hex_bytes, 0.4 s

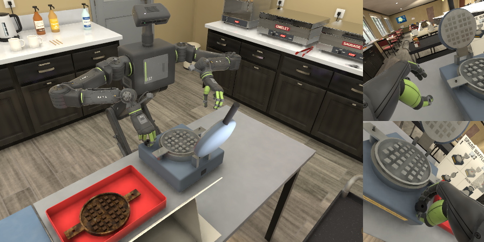R -123 762 945, 0 100 0, 68 0 -73, 23, tips 14 28 124, 24 67 125, 7 66 125, -10 42 57, -22 42 51. L 173 669 1124, -10 88 -46, -70 26 66, 48, tips 15 -16 124, 24 -78 125, 7 -79 126, -10 -40 66, -21 -39 59. Base. Camera 877, 2 56 83, 100 -4 0

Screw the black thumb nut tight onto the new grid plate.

7FC804714800800800E9780C80A7FD8008008008008008008048167F68008008008047FD803800800800802800800800800800800800800800800800800800800800800800800
